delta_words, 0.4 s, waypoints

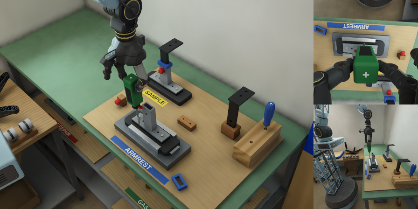R -126 744 870, -1 100 -1, -70 0 72, 35, tips 0 -31 176, 30 94 176, 0 27 178, -30 94 176. Camera 1872, -4 70 72, 100 6 0

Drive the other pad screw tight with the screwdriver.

R left 2 up 1 away 53 tipaway 0 close 15t500525491i500500500m500464484r500500500
